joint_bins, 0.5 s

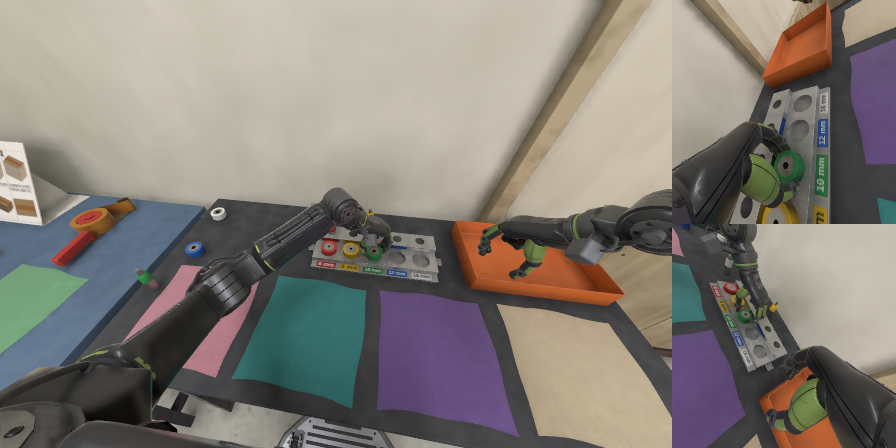R joints 105 79 -100 119 -91 56 -172, 441 -287 1018, 0 0 -100, 84 55 0, 52, tips 15 13 125, 24 80 126, 6 81 126, -10 40 66, -21 39 59. L joints 53 12 -51 84 50 -72 -4, 535 -35 892, 0 -1 -100, -58 82 0, 40, tips 16 -21 124, 24 -75 125, 6 -75 126, -10 -43 56, -22 -42 51. Torso joints 424. Base. Head 9 43. Camera 105 10 1398, 72 11 -69, 15 -99 0

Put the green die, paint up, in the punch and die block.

128 128 128 128 128 128 128 138 128 128 128 128 128 128 128 128 128 128 128 128 128 128 128 128 128 128 127 128 129 128 131 126 154 134 129 114 130 128 113 132 128 129 129 128 128 128 128 128 128 128 128 128
